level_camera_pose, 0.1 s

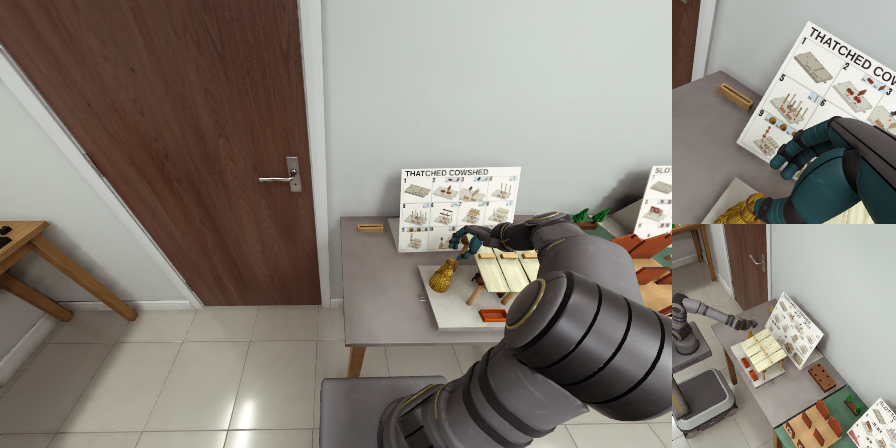R 327 476 409, -31 95 -1, -2 0 100, 27, tips 13 19 104, 20 59 105, 5 59 105. Base. Camera 663, 0 68 74, 100 0 0
R582619352469595499498500600027t500500500i500500500m500500500 B500500500

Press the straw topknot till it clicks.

R581615352497600500499500600035t500496500i500504500m500504500
